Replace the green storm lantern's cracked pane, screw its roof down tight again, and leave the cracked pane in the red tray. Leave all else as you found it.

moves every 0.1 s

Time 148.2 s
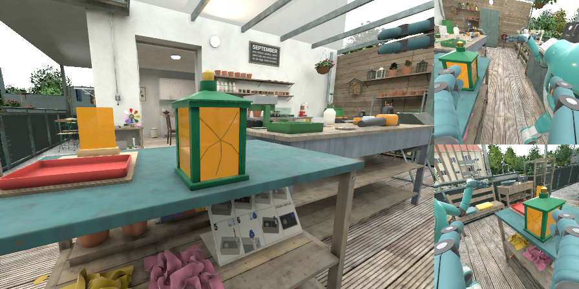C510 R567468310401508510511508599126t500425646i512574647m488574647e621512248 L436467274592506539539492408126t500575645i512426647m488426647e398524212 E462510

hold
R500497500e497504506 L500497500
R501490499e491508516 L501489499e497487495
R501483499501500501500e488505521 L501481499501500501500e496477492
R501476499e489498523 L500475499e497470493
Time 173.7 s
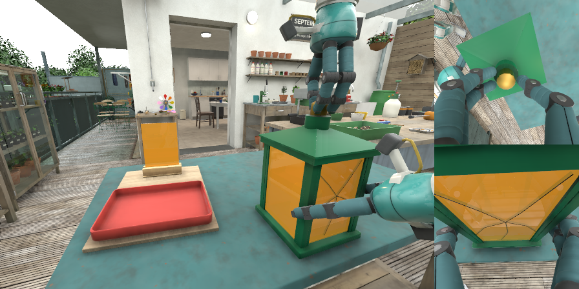C516 R550547320473559576594500534126t500422643i512573645m488571647e570543207 L545503335500600500520500598030t500524645i512477647m488477647e477460308 E529516

L500500500500556501500
L501500500500557501500
L501500499500557501500
L500500499500557500500
L500499500499557500500e500503500
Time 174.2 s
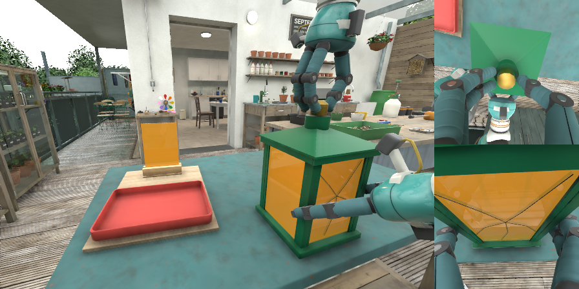C516 R550547320473559576594500534126t500422643i512573645m488571647e570543207 L545503335500600500596500529030t500524645i512477647m488476647e477459308 E529516

L500500500499557501500
L500500499500556501500
L500500499500556501500
L500500499500557501500
L500500499499557500500
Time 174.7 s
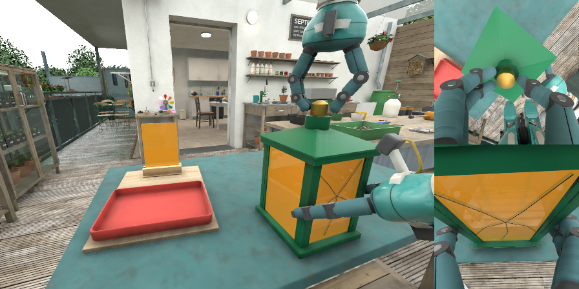C516 R550547320473559576594500534126t500422643i512573645m488571647e570543207 L545503334500600500571500430030t500524645i512477647m488476647e477459307 E529516

L499500500499557500500
L499500500500557501500
L499500500500557501500
L499500500500557500500
L499500501499556500500
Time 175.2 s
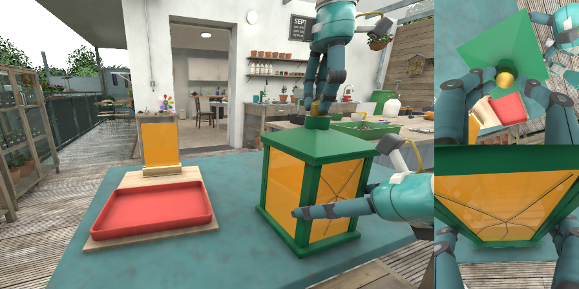C516 R550547320473559576594500534126t500422643i512573645m488571647e570543207 L544503334500600500471500404030t500524645i512477647m488476647e476459308 E529516

L500500501499557501500
L500500500500553501500
L500500500500533501500
L500500500500511500500
hold
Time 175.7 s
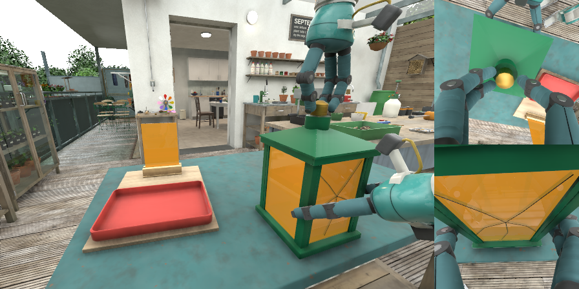C516 R550547320473559576594500534126t500422643i512573645m488571647e570543207 L544503334500600500415500448030t500524645i512477647m488476647e476459308 E529516

L500500500500500500500
hold
Lt500496500i500504500m500504500
Lt500495500i500505500m500505500
L500500500500499500500t500495500i500505500m500505500
Lt500497499i500502499m500502499
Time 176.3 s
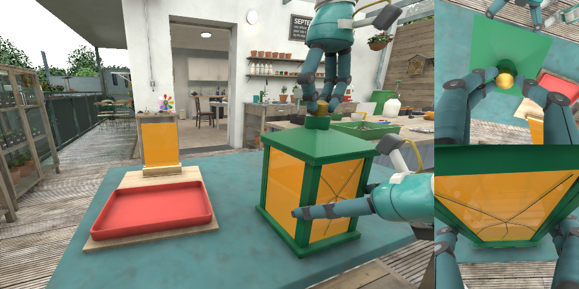C516 R550547320473559576594500534126t500422643i512573645m488571647e570543207 L544503334500600500415500447023t500520645i512480647m488480647e476459308 E529516

L500500500500498500500t500488495i500510496m500509496
L500500500500493500500t500478489i500518493m500517493
L500500500500485500500t500473486i500522491m500521491
L500499500500469500500t500472485i500523490m500523491
L501499500501452499500t500471484i500524489m500523490
